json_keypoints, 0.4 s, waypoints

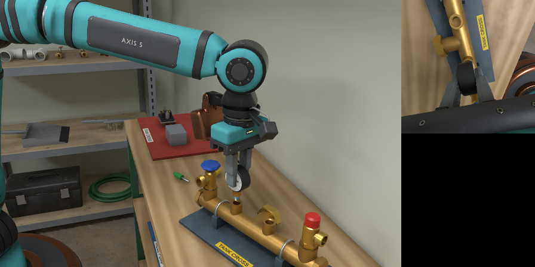R 718 -235 145, 0 0 -100, -83 -56 0, 23. Camera 581 -829 494, 10 92 -39, 99 -11 0
{"arm": {"points": [718.7, -235.5, 265.5, 736.5, -223.2, 145.5, 700.4, -247.5, 145.5]}}

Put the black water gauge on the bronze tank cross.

{"arm": {"points": [719.2, -236.0, 253.4, 731.8, -227.2, 133.4, 706.0, -244.4, 133.5]}}
